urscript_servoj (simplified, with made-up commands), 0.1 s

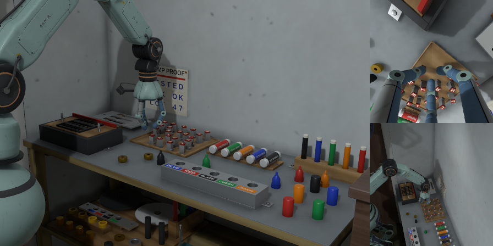R joints -9 30 98 -2 42 -8, 489 79 62, 0 0 -100, 95 30 0, 25, tips 0 -21 147, 17 10 146, -17 10 146. Torso joints 238. Base. Camera -409 -1071 517, 65 70 -29, 74 -68 1
servoj([-0.1534, 0.5319, 1.7116, -0.0364, 0.7387, -0.1315])
rq_move(211)
set_thumb([0.000, -0.021, 0.147])
set_index([0.017, 0.010, 0.146])
set_middle([-0.017, 0.010, 0.146])
set_torso([0.238])
set_base([0.000, 0.000, 0.0000])

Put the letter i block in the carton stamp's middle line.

servoj([-0.1522, 0.5385, 1.7144, -0.0370, 0.7279, -0.1323])
rq_move(209)
set_thumb([0.000, -0.022, 0.146])
set_index([0.018, 0.010, 0.146])
set_middle([-0.018, 0.010, 0.146])
